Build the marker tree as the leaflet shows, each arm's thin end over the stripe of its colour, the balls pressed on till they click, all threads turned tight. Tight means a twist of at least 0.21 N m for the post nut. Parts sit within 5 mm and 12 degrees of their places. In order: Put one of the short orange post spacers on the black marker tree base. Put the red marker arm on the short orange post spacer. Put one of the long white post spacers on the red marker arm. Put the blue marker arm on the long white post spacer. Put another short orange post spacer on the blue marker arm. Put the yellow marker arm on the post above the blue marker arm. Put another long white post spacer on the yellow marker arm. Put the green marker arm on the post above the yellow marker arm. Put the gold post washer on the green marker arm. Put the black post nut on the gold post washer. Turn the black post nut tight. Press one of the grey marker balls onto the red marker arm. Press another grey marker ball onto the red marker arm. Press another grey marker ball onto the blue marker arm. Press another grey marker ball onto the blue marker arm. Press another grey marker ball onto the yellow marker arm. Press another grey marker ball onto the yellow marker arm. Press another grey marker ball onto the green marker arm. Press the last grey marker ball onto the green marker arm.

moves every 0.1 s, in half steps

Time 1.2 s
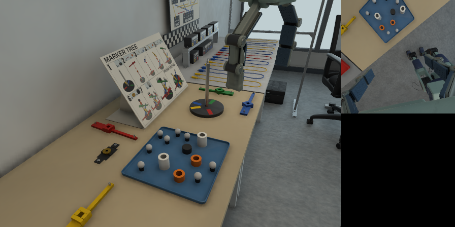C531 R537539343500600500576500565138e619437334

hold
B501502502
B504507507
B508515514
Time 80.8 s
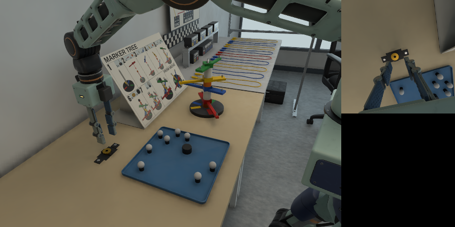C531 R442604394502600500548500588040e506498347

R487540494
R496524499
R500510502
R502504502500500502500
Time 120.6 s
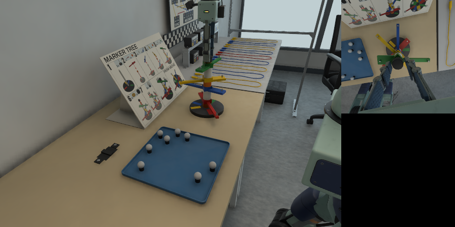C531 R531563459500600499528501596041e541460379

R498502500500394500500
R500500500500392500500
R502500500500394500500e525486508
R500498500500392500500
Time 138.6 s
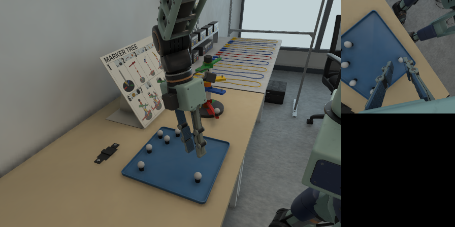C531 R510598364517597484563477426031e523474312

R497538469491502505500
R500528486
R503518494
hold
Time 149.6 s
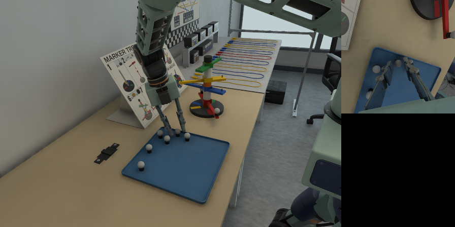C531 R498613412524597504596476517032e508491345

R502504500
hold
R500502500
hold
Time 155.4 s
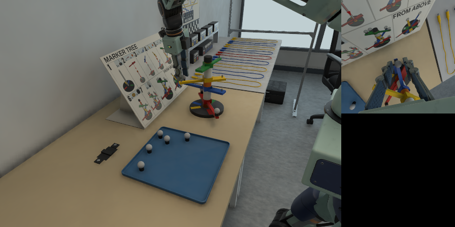C531 R507589476514597520556476580032e523486385

R498494498
R499484496
R495466491500502500500
R492446486500504502500
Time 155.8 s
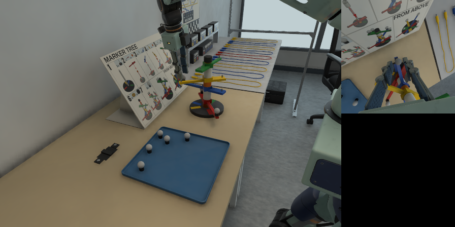C531 R506583474514597519556476579032e523484384

R489442470499510504500
R489456445497522504500
R489476421497538508500
R491492403498550512500e490466429
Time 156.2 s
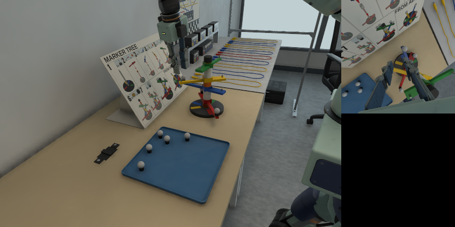C531 R504575461512598516573481565032e524475375

R493508389498556512500
R496522386500558512500
R500532386502560513500
R503540381502562513500
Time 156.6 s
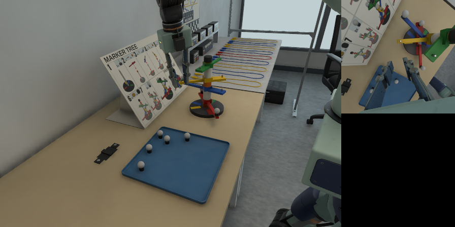C531 R503580436508599512596489527032e523468357

R505546381504562513500e495490412
R506550383506560511500
R506552394507556509500
R507556404507552507500
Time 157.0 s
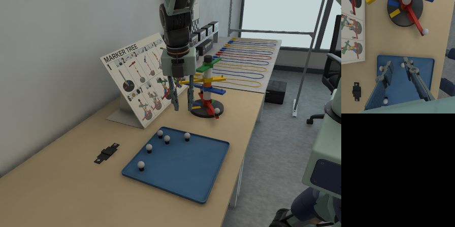C531 R505591411505599514598497482032e522467338

R508558430505540505500
R505558458504524503500
R505548483502512502500
R503534496
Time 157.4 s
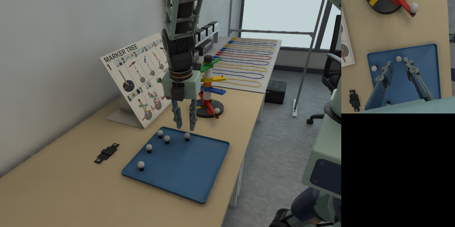C531 R506603403506598516594500466032e519472331

R502520500
hold
hold
hold
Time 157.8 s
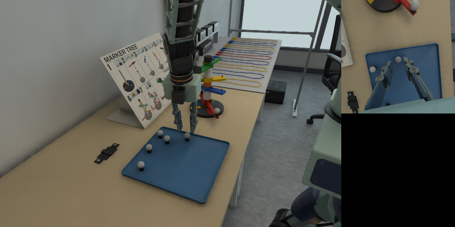C531 R506604403506599516594500466032e518473332

R500508502e494510501
R501518504
R501530506
R501536506
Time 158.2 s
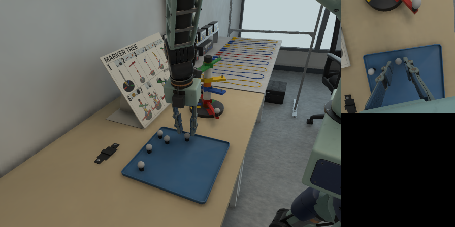C531 R507609404506599516594500466032e516475334

R501530504
R502516502500500500480
R502508502
hold
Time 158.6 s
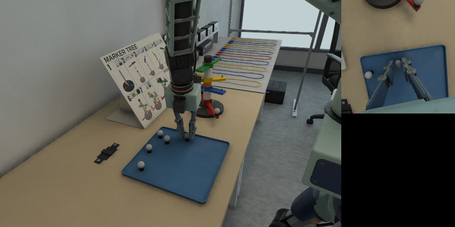C531 R507613405506599516594500466020e514478336

hold
hold
hold
R500500500498500500492
hold
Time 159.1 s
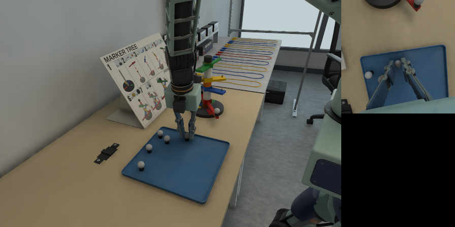C531 R507613404506599516594500466019e514478337

R500502500500500500500
hold
hold
R500490500
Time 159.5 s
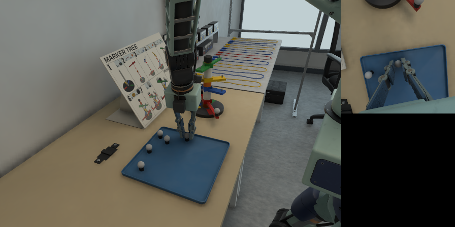C531 R507613404506599516594500466019e514478337

R502476500
R510458510500498500500
R521442522500496500500
R539434541500492500500e530456515
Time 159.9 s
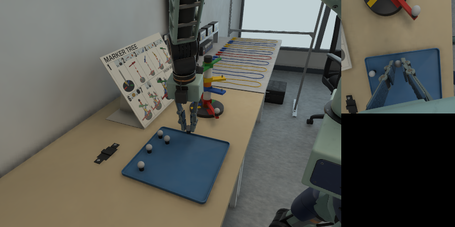C531 R509604407505599516595500467019e518472336

R557436559500490500500e533456532
R569436571500488500500
R574440576500486498500
R573444580500486498500
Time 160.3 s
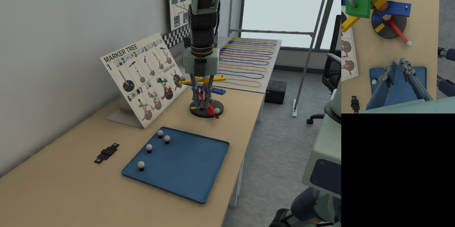C531 R523590421503599516597501476019e527461346

R571448583500486498500
R565454582500486498500e531482556
R560462577500488500500e525490553
R549476567500490500500
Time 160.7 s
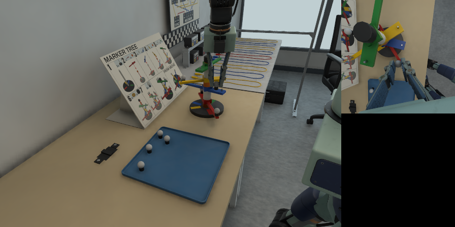C531 R537580439502599516599500486019e535457359

R539488558502492498500
R524510539502494498500
R513528520
R505530509
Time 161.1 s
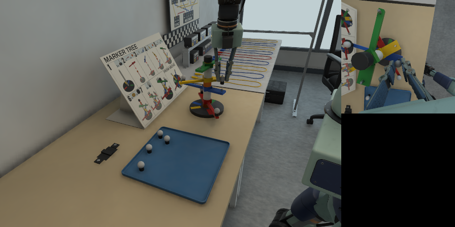C531 R543582448502599516600500491019e536459367

R501520504
R500510500
hold
hold
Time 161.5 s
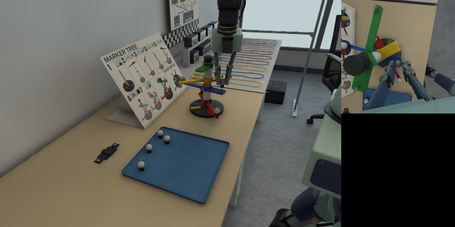C531 R543584448502599517600500491019e535460369

hold
R500502500
R500506500498498500500
R500510500
R500512500
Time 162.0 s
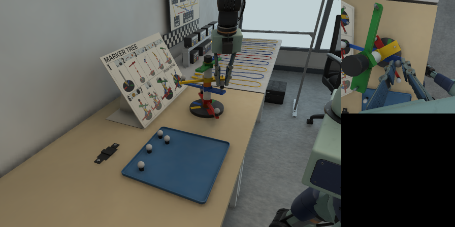C531 R543586448502599516600500492019e535460370

R500512500
R500510500
R500510500
R500510500
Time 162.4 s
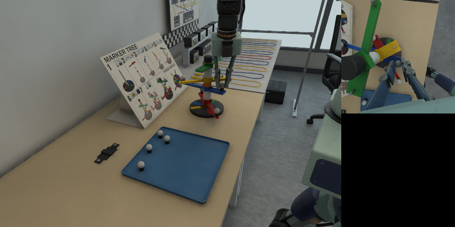C531 R543588448502599516600500492019e535461371

R500508500
R500510500
R500512500
R500516500
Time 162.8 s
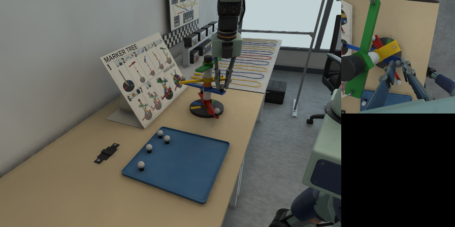C531 R543589449501599517600500492019e535461372

R500500500500500500500
hold
hold
hold
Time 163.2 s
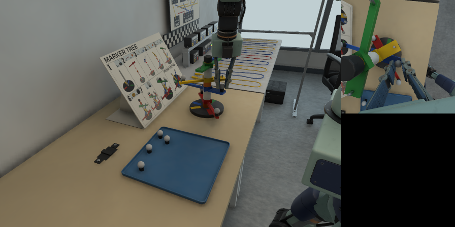C531 R543589448501599517600500492019e535461372

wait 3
R500498500
hold
hold
R500498500500500500512
hold
R500498500
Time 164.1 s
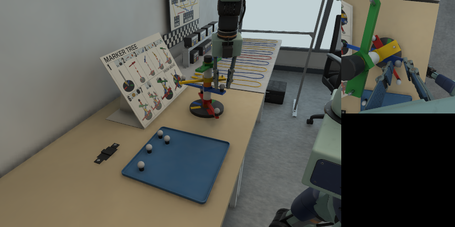C531 R543588448501599517600500492031e535461372

hold
R500494500
R499484496
R497470491
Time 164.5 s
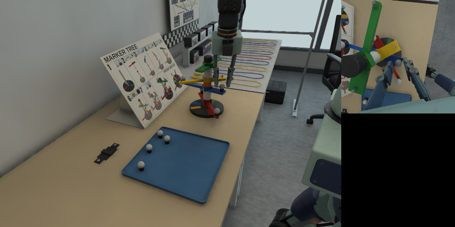C531 R543587448501599517600500492031e536460370

R496456487498498500500
R488456478498496500500
R472470465496492499500
R450490449494486499500
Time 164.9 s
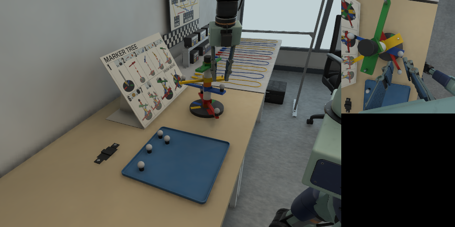C531 R539578442500599515600500497031e538455363

R432506435494480501500
R420518425492476501500e487500459
R414524424492476499500e476510463
R408532425492474499500e473516469
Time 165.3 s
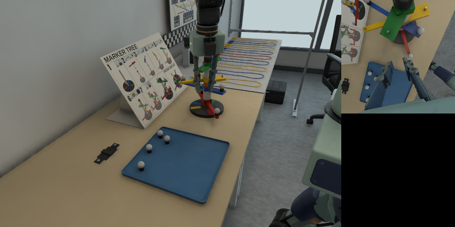C531 R521582426499600510599500514031e535455354

R407534429490474498500e472520475
R408536431490476498500e469526480
R406540431492476501500e465528480
R414546436492476501500
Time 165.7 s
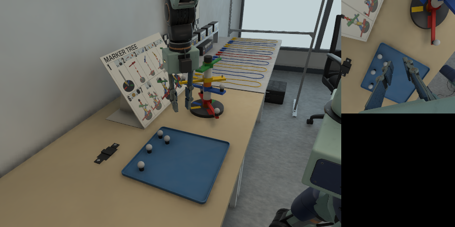C531 R501590410499600503594500533031e528461349

R424548444492478499500
R444548460494486499500
R464550473498492502500
R482544487500496502500
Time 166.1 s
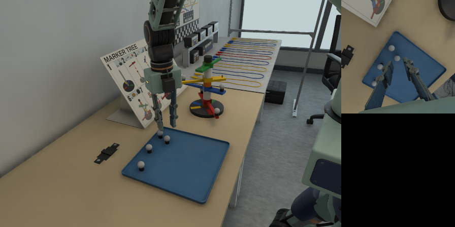C531 R490601402501600500591500542031e521469348

R494530497500498502500
R500516502
hold
R500500500
hold
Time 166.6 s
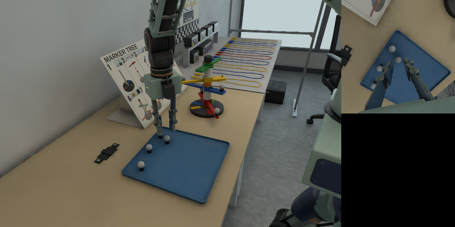C531 R490605402500600499591500542031e519471349

hold
R500508500
R500518500
R500530500
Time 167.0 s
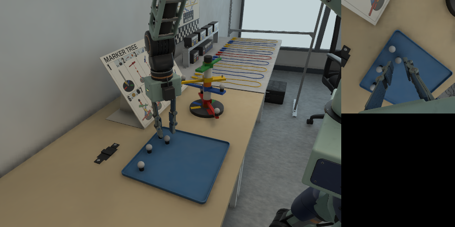C531 R490606402500600500591500542031e518472350

R500536500
R500528502
R500518500500500500480
R500508500e494510497
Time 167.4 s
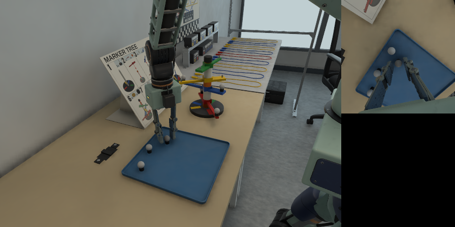C531 R490613402500600499591500542029e516476352

R502504500
hold
hold
hold
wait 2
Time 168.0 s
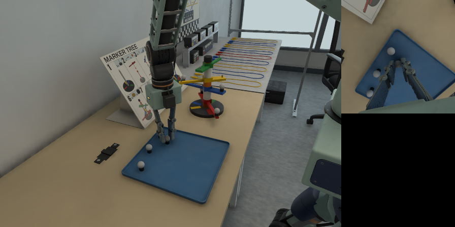C531 R490613402500600500591500542019e516476351

R500488500
R502472502
R516450513500494500500
R534434526500488500500
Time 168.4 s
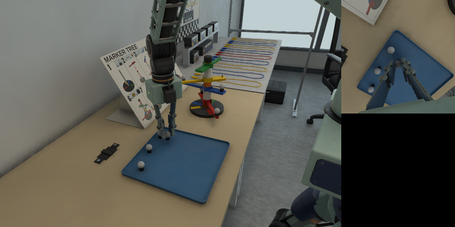C531 R491607403500600500590500544019e519472350

R559426545498480500500
R581426561498474498500
R590432568500472498500e555452536
R593436573500470498500e555458536
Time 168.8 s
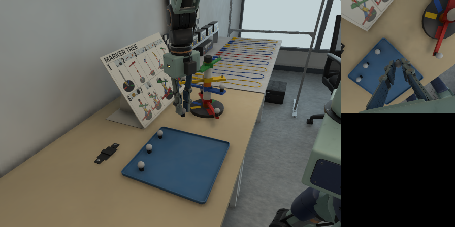C531 R507591415499600499580501559019e530460357

R594438575500468498500e554464540
R592442577498468498500e552470541
R589446581500468500500e547478543
R587448584500468500500
